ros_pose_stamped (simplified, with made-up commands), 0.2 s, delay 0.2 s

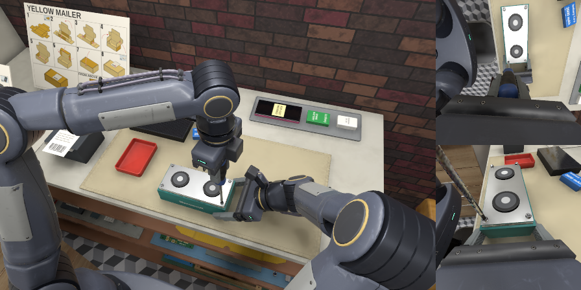R 411 -36 826, -4 81 -58, 100 4 0, 90. L 377 -45 1021, 0 0 -100, 99 -13 0, 29. Base. Camera 69 -184 1542, 56 25 -79, 37 -93 -4
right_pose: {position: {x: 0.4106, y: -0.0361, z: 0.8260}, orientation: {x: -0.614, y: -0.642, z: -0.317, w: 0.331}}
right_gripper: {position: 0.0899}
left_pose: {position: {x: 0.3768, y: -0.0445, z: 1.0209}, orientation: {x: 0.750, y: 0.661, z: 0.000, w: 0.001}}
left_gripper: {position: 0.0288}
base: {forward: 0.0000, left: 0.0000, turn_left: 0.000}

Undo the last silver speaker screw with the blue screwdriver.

right_pose: {position: {x: 0.4103, y: -0.0355, z: 0.8253}, orientation: {x: -0.614, y: -0.643, z: -0.316, w: 0.331}}
right_gripper: {position: 0.0799}
left_pose: {position: {x: 0.3779, y: -0.0456, z: 1.0209}, orientation: {x: 0.405, y: 0.914, z: -0.002, w: 0.001}}
left_gripper: {position: 0.0004}
